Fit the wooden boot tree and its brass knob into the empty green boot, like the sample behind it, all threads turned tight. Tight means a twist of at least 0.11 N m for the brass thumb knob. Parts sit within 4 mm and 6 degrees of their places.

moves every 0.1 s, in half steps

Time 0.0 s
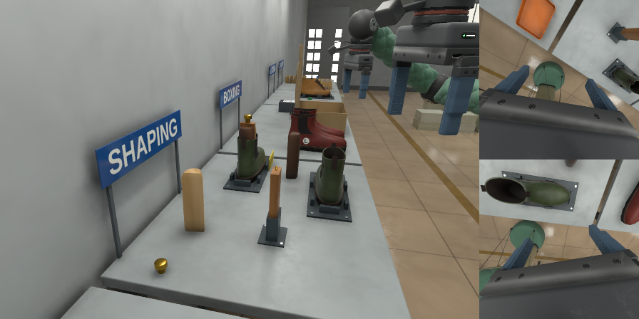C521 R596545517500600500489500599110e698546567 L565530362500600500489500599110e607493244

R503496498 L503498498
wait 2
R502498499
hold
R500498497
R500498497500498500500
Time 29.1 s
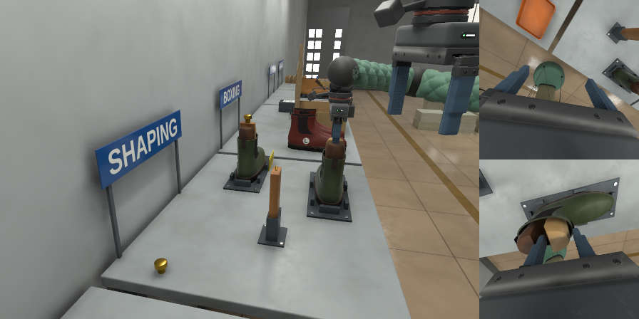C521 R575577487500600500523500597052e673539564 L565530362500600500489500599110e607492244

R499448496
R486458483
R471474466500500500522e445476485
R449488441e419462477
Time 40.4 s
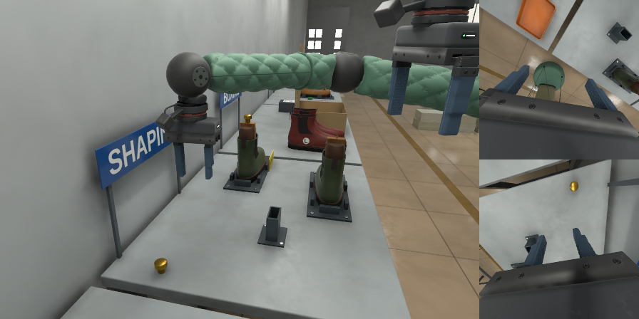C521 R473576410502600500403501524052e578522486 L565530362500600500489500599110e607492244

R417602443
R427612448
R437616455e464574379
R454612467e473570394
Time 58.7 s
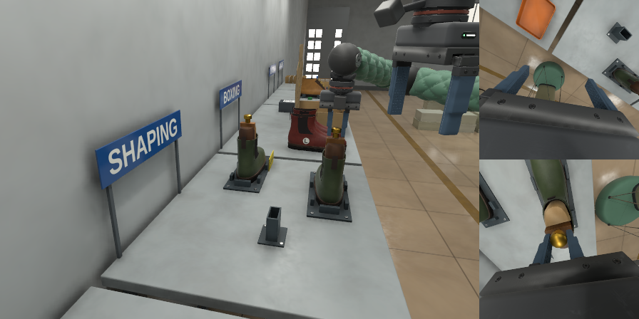C521 R573569479500600500596500470029e665537562 L565530362500600500489500599110e607492244

hold
hold
R503496498
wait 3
R503496498500500500500
hold
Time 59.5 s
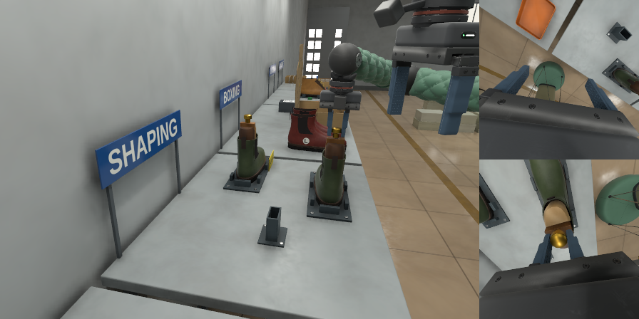C521 R573569479500600500595500470029e665537562 L565530362500600500489500599110e607492244

hold
hold
R502496499500500500510
R502496499500500500508
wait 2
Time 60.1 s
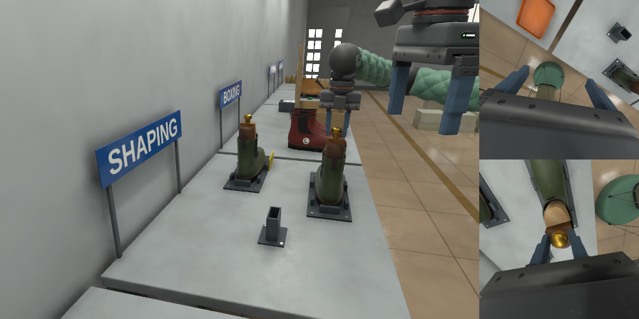C521 R573569479500600500595500470037e665537562 L565530362500600500489500599110e607492244

R503496498500492500500
R504498499500456500500
R503498500500416500500
R503498500500392500500
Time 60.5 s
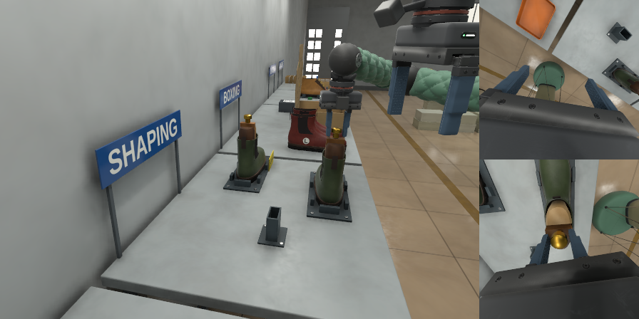C521 R573570479500600500600500499037e665537562 L565530362500600500489500599110e607492244

R502496499500388500500
R503496498500384500500
R503496498500386500500
R503496498500386500500
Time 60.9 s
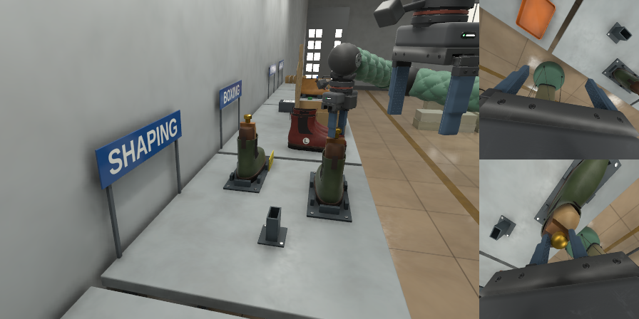C521 R573569479500600500577500564037e665538562 L565530362500600500489500599110e607492244

R502496499500384500500
R502496499500384500500e492496496
R502498499500386500500
R503496498500386500500
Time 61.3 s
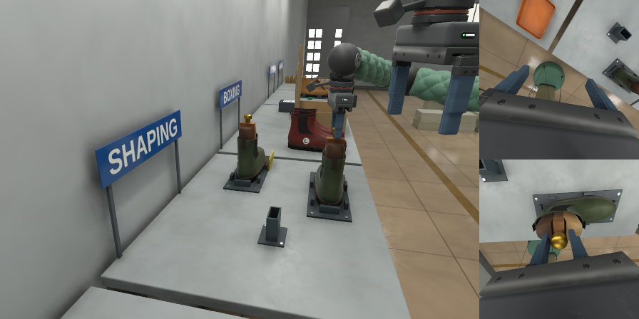C521 R573569479501600500497500600037e665537562 L565530362500600500489500599110e607491244

R503498498500384500500
R503496498500386500500
R502496499498386501500
R502496499498384501500
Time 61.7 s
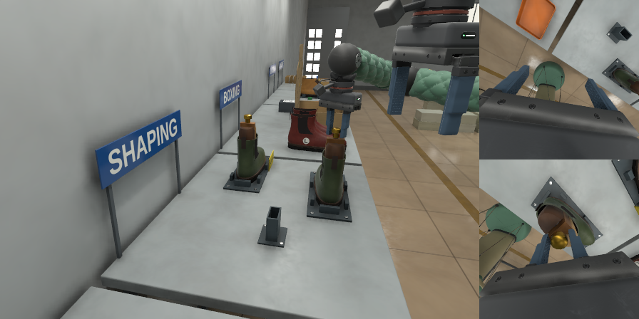C521 R573570479501600500425500567037e665538562 L565530362500600500489500599110e607491244

R502496499500382500500
R503496498501384502500e490496497 Le493508508
R503496498500384500500
R503494498500382500500
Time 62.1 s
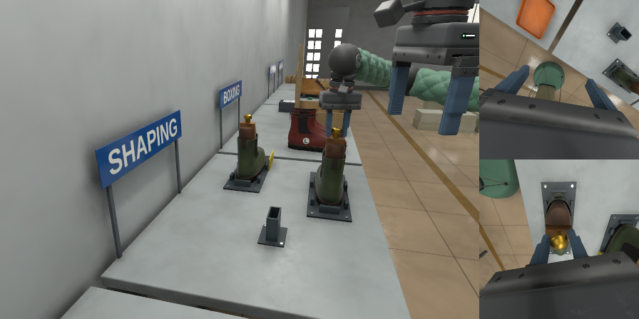C521 R573569479500600500400500491037e665537562 L565530362500600500489500599110e607492244

R503496498500384500500
R502498499500386500500
R502498499500384500500
R502496499500384500500
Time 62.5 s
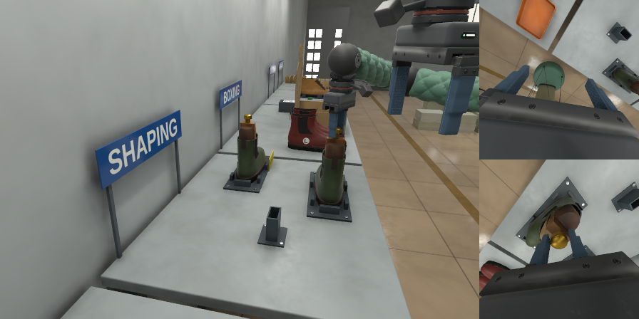C521 R573570479501600500438501422037e664538562 L565530362500600500489500599110e607492244

R503496498498384501480e496498498
R503496498498418501500
R503496498500460500500
hold
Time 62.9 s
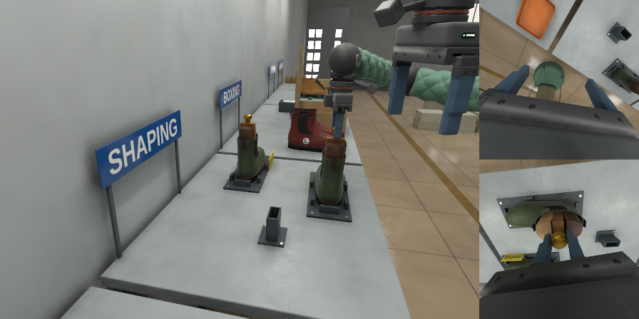C521 R573569479500600500492500400029e665537562 L565530362500600500489500599110e607491244

R502498499500502500500
R502498499501534502500
R502498499501576502500
R503498498500604500500
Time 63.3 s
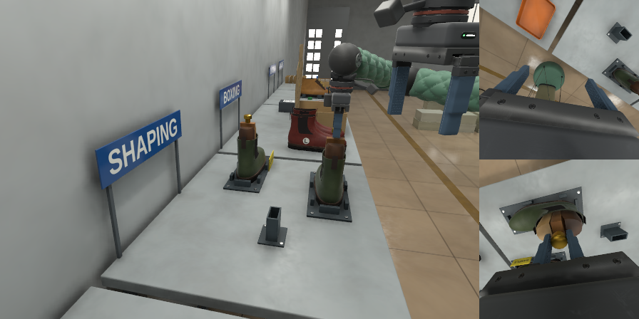C521 R573569479500600500468500405029e665538562 L565530362500600500489500599110e607491244

R503498498500614500500
R503498498500616500500
R502498499500616500500
R502498499500614500500e493494498 Le493508508
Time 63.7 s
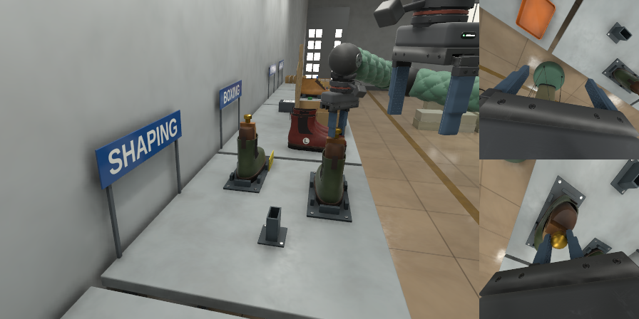C521 R573569479500600500414500449029e665538562 L565530362500600500489500599110e607491244

R503498498500614500500
R503498498500622500500
R502498499500620500500
R502498499500614500500
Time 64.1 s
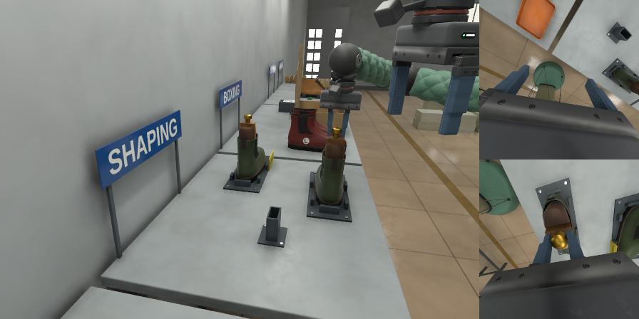C521 R573570479500600500407500537029e665537562 L565530362500600500489500599110e607492244

R503498498500616500500
R503498498500618500500
R502498499500616500500
R502498499500616500500
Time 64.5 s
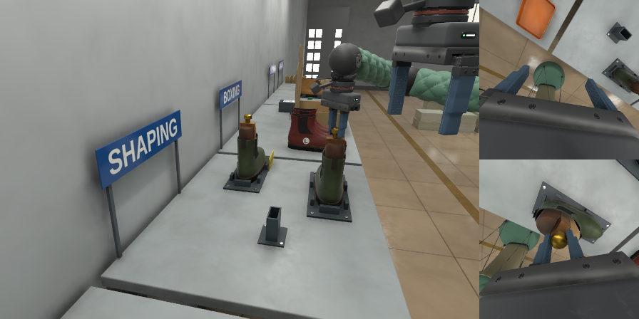C521 R573570479500600500463500593029e665538562 L565530362500600500489500599110e607492244

R503498498500616500500
R503498498500616500500e492496496
R502498499500614500500
R502498499500614500500
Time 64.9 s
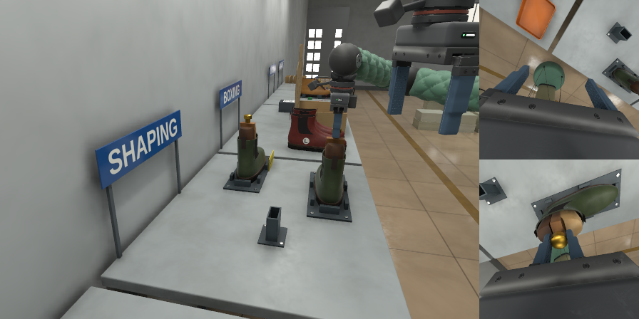C521 R573570479500600500542500591029e665537562 L565530362500600500489500599110e607491244

R503498498500616500500
R503498498500616500500
R502498499500614500500
R502498499500616500500
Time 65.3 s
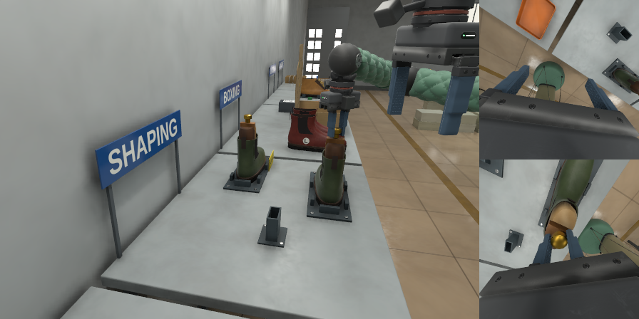C521 R573570479500600500595500531029e665538562 L565530362500600500489500599110e607491244

R503498498500616500500e493496498 Le493508508
R503498498500590500500
R503498498500550500500
hold
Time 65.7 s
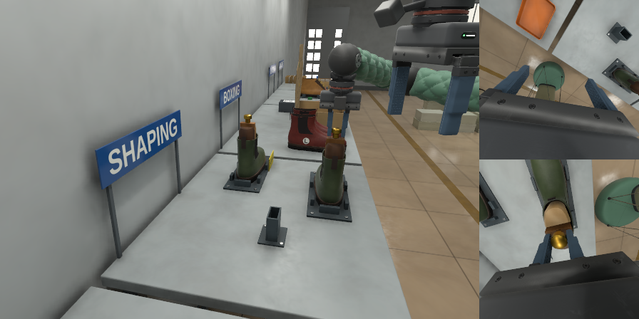C521 R573570479500600500596500471029e665537562 L565530362500600500489500599110e607492244

hold
hold
R502498499500498500510
R502498499500498500508
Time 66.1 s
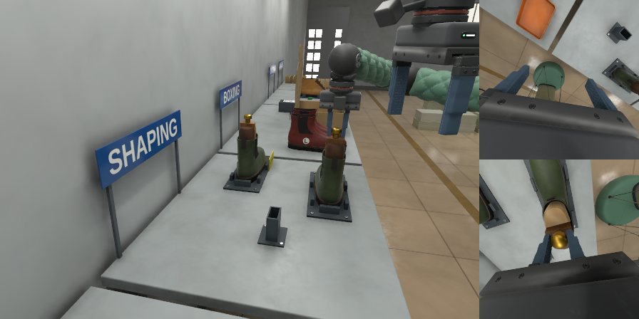C521 R573570479500600500595500470038e665537562 L565530362500600500489500599110e607492244

hold
hold
R503496498500476500500
R503496498500432500500
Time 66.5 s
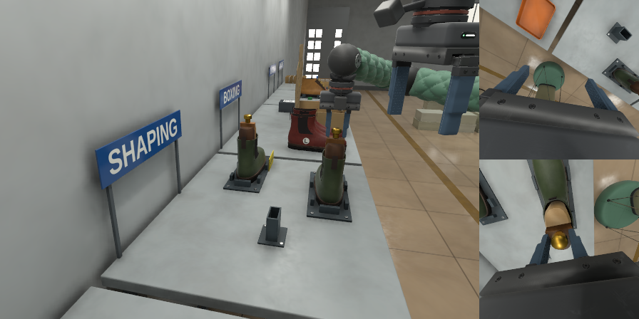C521 R573570479501600500598499481037e665537562 L565530362500600500489500599110e607492244

R503496498500400500500
R502496499500388500500
R502496499500386500500
R503496498500384500500
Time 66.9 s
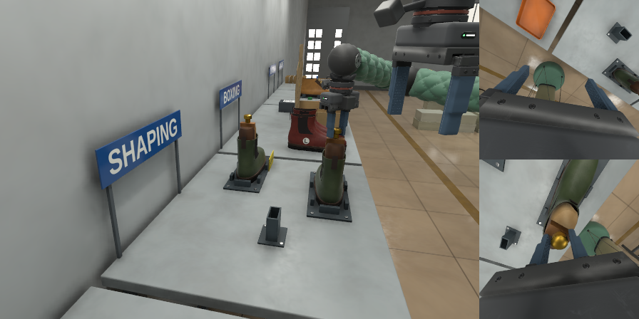C521 R573570479501600500582499557037e665538562 L565530362500600500489500599110e607492244

R503496498498382501500
R503496498498386501500e495496496
R502496499500384500500
R502496499500384500500
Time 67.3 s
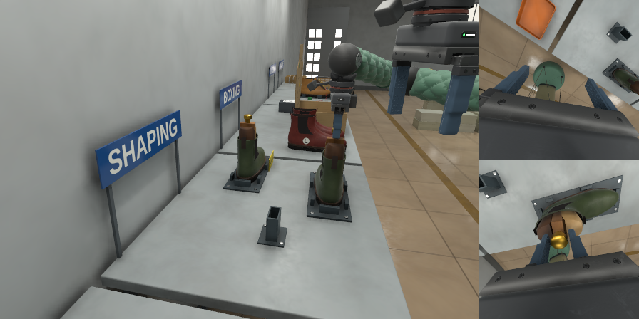C521 R573570479500600500516500599037e665537562 L565530362500600500489500599110e607491244

R502498499500384500500
R503496498500382500500
R503496498500384500500
R503496498500384500500
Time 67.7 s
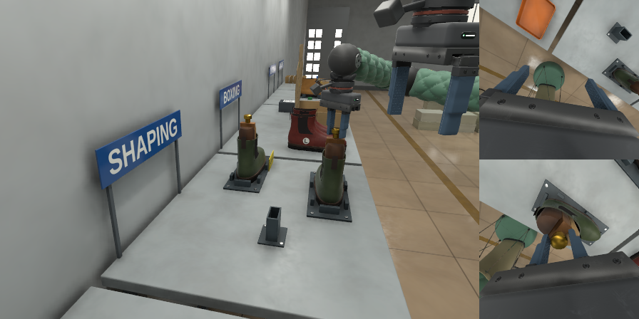C521 R573570479501600500438501579037e665538562 L565530362500600500489500599110e607491244

R502496499500386500500e493496498 Le495506506
R502496499501384502500
R502496499501382502500
R503496498500382500500
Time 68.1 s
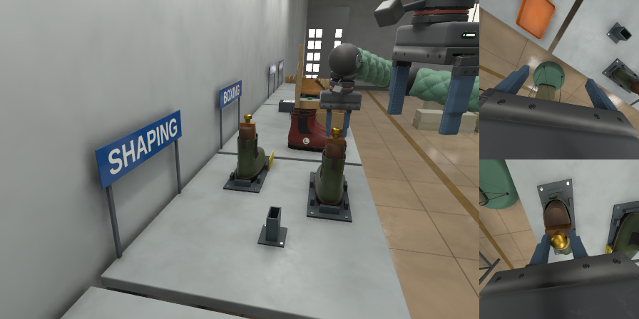C521 R573570479500600500400500509037e665537562 L565530362500600500489500599110e607491244

R503498498500386500500
R503496498500386500500
R503496498500386500500
R502496499500384500500
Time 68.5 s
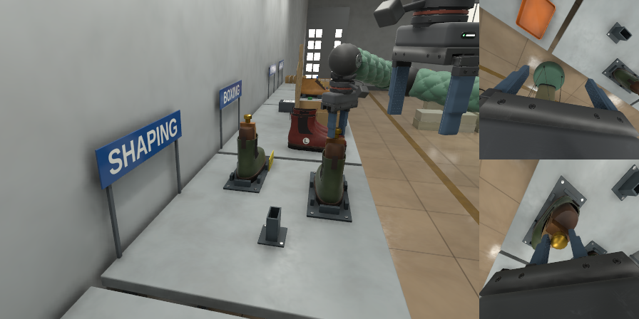C521 R573570479500600500425500434037e665538562 L565530362500600500489500599110e607491244

R502498499500384500500
R502496499500384500500e492496496
R503496498500400500480
R503496498500444500500
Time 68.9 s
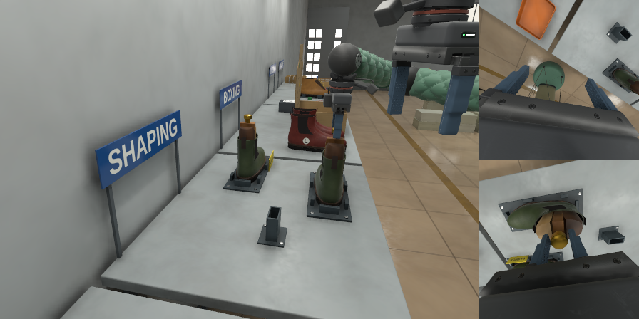C521 R573570479500600500489500401037e665537562 L565530362500600500489500599110e607491244

hold
hold
hold
hold
R502496499500518500500
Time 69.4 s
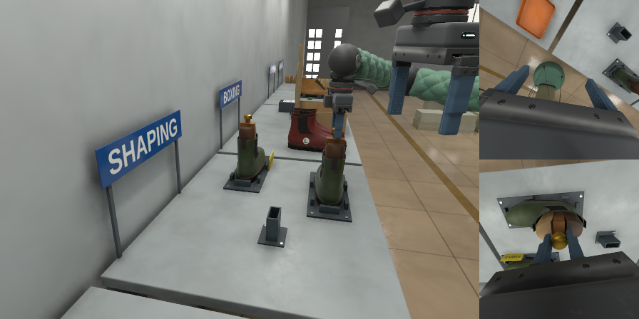C521 R573570479501600500491500400029e665537562 L565530362500600500489500599110e607491244

R502496499500558500500
R502496499501596502500
R503496498501612502500
R503496498500616500500
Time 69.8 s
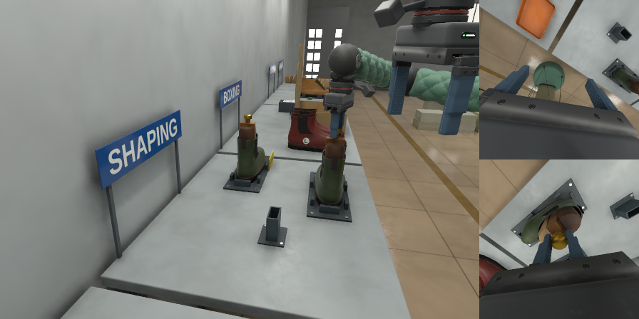C521 R573570479500600500432500427029e665538562 L565530362500600500489500599110e607491244

R503496498500616500500
R502496499500614500500
R502496499500616500500e493496498 Le495506506
R502496499500616500500
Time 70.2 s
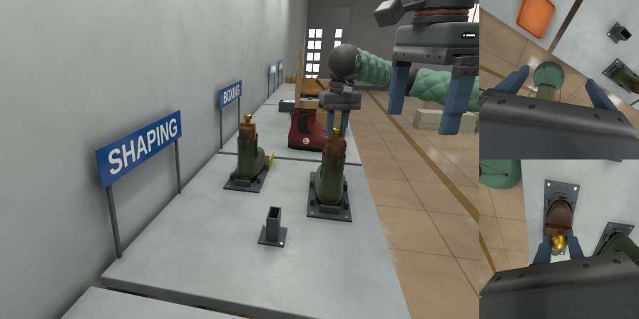C521 R573570479500600500400500497029e665538562 L565530362500600500489500599110e607491244

R503496498501618502500
R503496498500618500500
R503496498500616500500
R502496499500616500500
